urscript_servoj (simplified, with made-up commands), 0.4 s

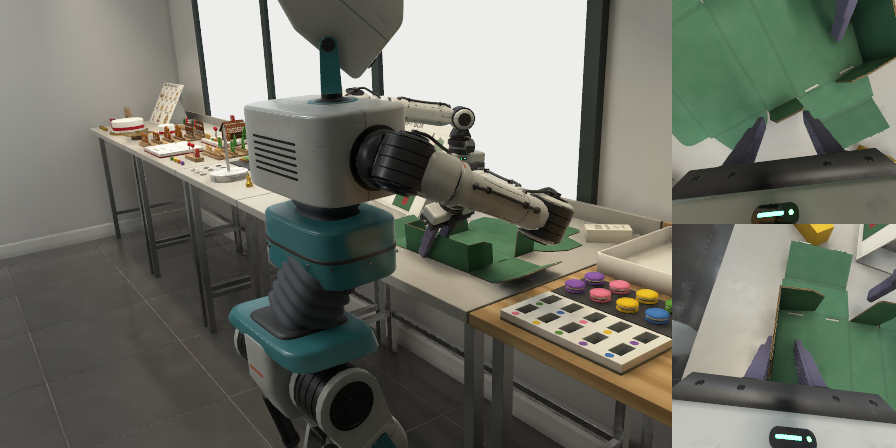R joints 62 17 -80 99 67 -63 -12, 412 113 18, 6 54 -84, 100 -2 6, 37. L joints 95 21 -109 53 106 -82 -79, 595 204 63, -6 0 -100, -94 33 6, 70. Torso joints 350. Base. Camera -600 -1045 582, 51 81 -30, 83 -55 -6
right: servoj([1.0843, 0.3033, -1.3940, 1.7315, 1.1720, -1.0932, -0.2119])
right: rq_move(181)
left: servoj([1.6537, 0.3671, -1.9074, 0.9264, 1.8526, -1.4272, -1.3865])
left: rq_move(115)
set_torso([0.350])
set_base([0.000, 0.000, 0.0000])

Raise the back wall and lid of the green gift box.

right: servoj([1.0761, 0.2945, -1.4008, 1.6999, 1.1787, -1.0885, -0.2292])
right: rq_move(183)
left: servoj([1.6589, 0.4220, -1.9129, 1.0370, 1.8407, -1.3935, -1.3336])
set_base([0.000, 0.000, -0.0003])
